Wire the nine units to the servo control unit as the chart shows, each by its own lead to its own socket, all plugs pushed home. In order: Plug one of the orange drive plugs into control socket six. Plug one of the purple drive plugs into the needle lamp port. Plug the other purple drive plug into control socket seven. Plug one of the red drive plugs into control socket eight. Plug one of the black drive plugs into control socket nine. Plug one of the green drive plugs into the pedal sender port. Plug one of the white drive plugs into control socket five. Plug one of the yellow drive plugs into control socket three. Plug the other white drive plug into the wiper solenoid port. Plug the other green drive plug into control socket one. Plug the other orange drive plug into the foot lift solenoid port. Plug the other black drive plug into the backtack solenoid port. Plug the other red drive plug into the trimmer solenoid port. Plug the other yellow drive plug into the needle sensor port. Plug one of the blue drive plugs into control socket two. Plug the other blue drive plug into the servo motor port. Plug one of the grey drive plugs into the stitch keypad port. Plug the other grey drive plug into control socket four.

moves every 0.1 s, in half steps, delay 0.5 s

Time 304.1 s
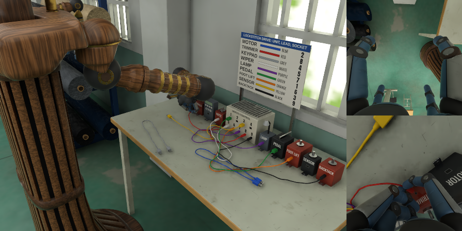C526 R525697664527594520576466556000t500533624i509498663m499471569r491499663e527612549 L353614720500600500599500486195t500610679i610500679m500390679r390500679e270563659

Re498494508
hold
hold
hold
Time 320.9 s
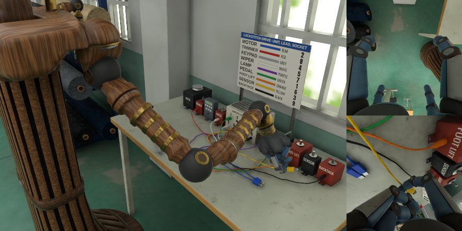C526 R612688504543587475576450458000t500533624i509500664m499471569r491500664e513636444 L353614720500600500599500486195t500610679i610500679m500390679r390500679e270563659

hold
R507502492500496500500
R518504485500492500500
R531506475502486501500
R545508464504480501500e502482482
R551510460503478503500e502478480
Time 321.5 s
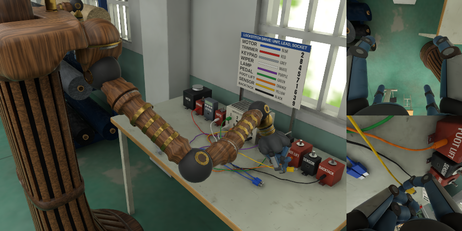C526 R612688504543587475576450458000t500533625i509500664m499471569r491500664e513636444 L353614720500600500599500486195t500610679i610500679m500390679r390500679e270563659

R547510460501476503500e502480482
R528504471501468503500
R507500484503460503500
R491496495503456505500
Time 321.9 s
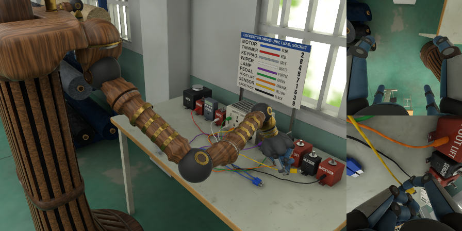C526 R618689501544587479579451464000t500533624i509500664m499471569r491500664e512633441 L353614720500600500599500486195t500610679i610500679m500390679r390500679e270563659

R485494501502452507500e487480468
R486494504501450509500e492474472
R489496503501450509500e499476479
R489496503499450508500e501476484
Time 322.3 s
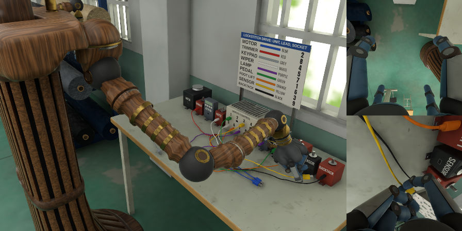C526 R626691494545589489587454481000t500533624i509500664m499471569r491500664e511630436 L354614720500600500599500486195t500610679i610500679m500390679r390500679e270563659

R487496502499450508500e504476487
R479492508499450508500e507478492
R476494515498452508500e508482496
R496508526498468506500e520486515
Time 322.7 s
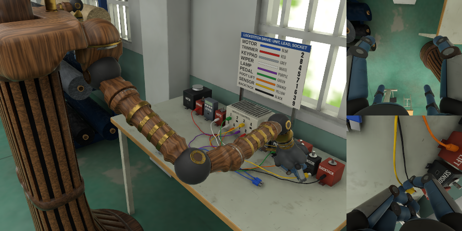C526 R623690496540591507590459518000t500533625i509500664m499471569r491500664e509625430 L353614720500600500599500486195t500610679i610500679m500390679r390500679e270563659

R519522533499484504500
R529528533
R531526527
R524516516
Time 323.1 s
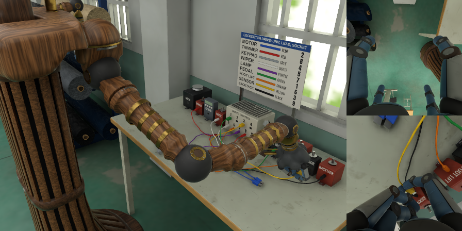C526 R619689498530593519579464550000t500533624i509500664m499471569r491500664e510621428 L353614720500600500599500486195t500610679i610500679m500390679r390500679e270563660

R512506508
R504500501
hold
R498500499501500498500
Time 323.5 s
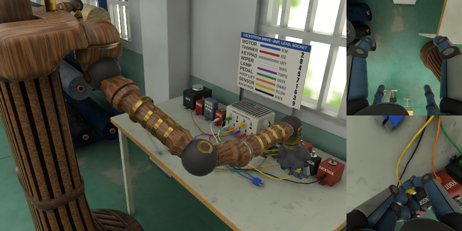C526 R624695505527594520576467556000t500533625i509500664m499471569r491500664e517621436 L354614720500600500599500486195t500610679i610500679m500390679r390500679e270563660

R498500499
hold
hold
hold
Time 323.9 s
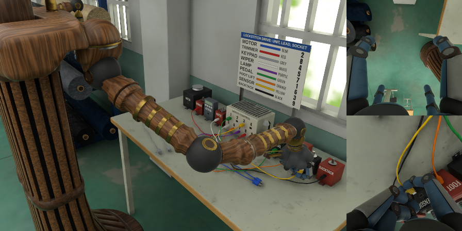C526 R626696506527594520576466556000t500533624i509500664m499471569r491500664e518621438 L353614720500600500599500486195t500610679i610500679m500390679r390500679e270563659

hold
hold
R498496499
hold
hold
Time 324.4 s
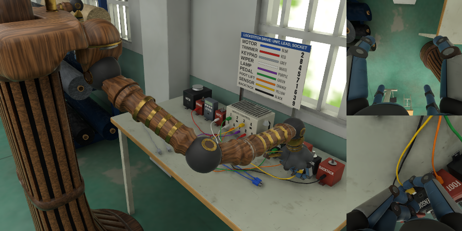C526 R626696506528594521575466556000t500533624i509500664m499471569r491500664e518621438 L353614720500600500599500486195t500610679i610500679m500390679r390500679e270563659

hold
R507498504
R511498510
R515498513
R513498511498502499500
R506498506
hold
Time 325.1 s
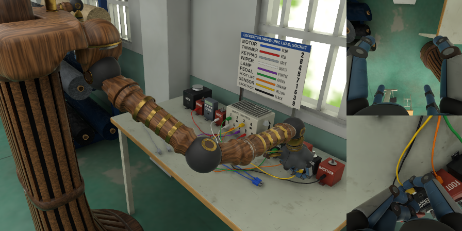C526 R627696506528594521575466556000t500533624i509500664m499471569r491500664e518621438 L353614720500600500599500486195t500610679i610500679m500390679r390500679e270563659

hold
R499498497
hold
hold
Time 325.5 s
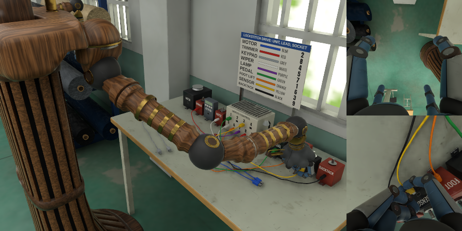C526 R630696509528594520576466556000t500533625i509500664m499471569r491500664e521620442 L354614720500600500599500486195t500610679i610500679m500390679r390500679e270563659

R502498501
R505500504
R507500504502502501500
R508500507
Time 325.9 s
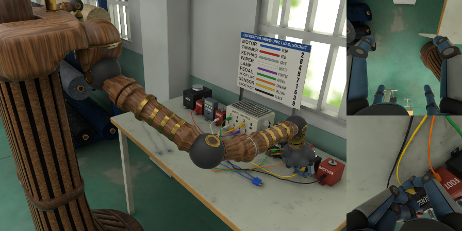C526 R630696509528594520576466556000t500533624i509500664m499471569r491500664e521621442 L353614720500600500599500486195t500610679i610500679m500390679r390500679e270563659

R510500508500502500500
R508500507
R507498504
R507498504e510492509
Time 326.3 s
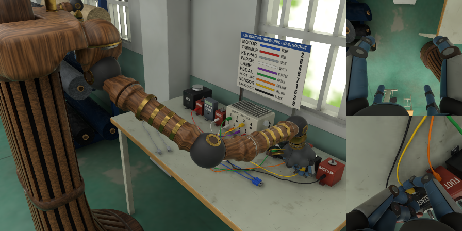C526 R631696510528594520576466555000t500533625i509500664m499471569r491500664e522621443 L353614720500600500599500486195t500610679i610500679m500390679r390500679e270563659

R505498504
R505498504
hold
hold
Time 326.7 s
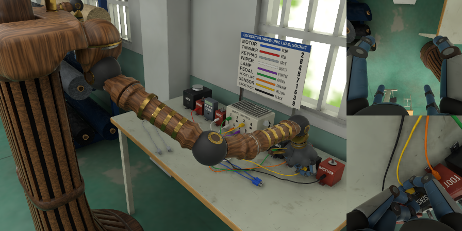C526 R633697511527594520577466554000t500533624i509500664m499471569r491500664e523620446 L353614720500600500599500486195t500610679i610500679m500390679r390500679e270563659

hold
R502496501
R505496504
R507494504
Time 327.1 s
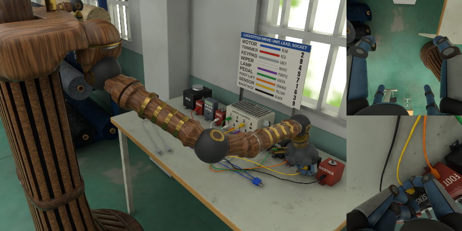C526 R634697512528594520577466554000t500533624i509499664m499471569r491499664e525619447 L353614720500600500599500486195t500610679i610500679m500390679r390500679e270563659

R509494505
R508494507
R508494507
R510494508
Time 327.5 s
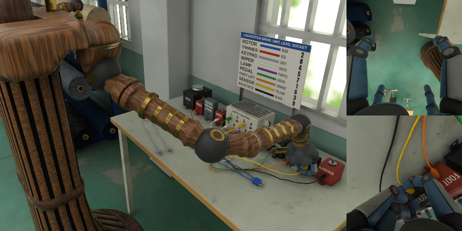C526 R635696512528594520577466554000t500533625i509498664m499471569r491498664e525619447 L353614720500600500599500486195t500610679i610500679m500390679r390500679e270563659

R511494510
R511494510
R513494511
R513494511
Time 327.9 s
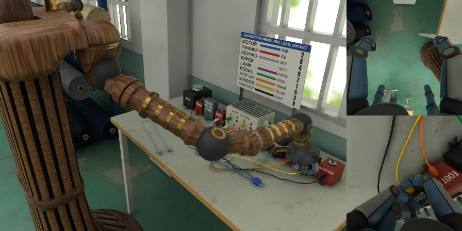C526 R636696513527594520577466554000t500533624i509496664m499471569r491496663e526618449 L353614720500600500599500486195t500610679i610500679m500390679r390500679e270563659

R515494511
R513496511
R515496511
hold
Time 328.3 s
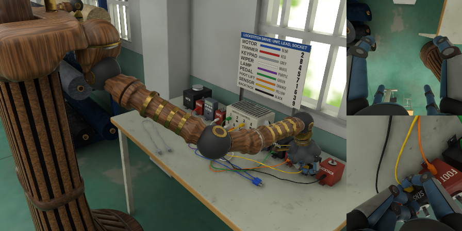C526 R637695514527594519577467554000t500533625i509493663m499471569r491494663e527618451 L353614719500600500599500486195t500610679i610500679m500390679r390500679e270563660

R512496508
hold
hold
R506496506i491506494r508506494
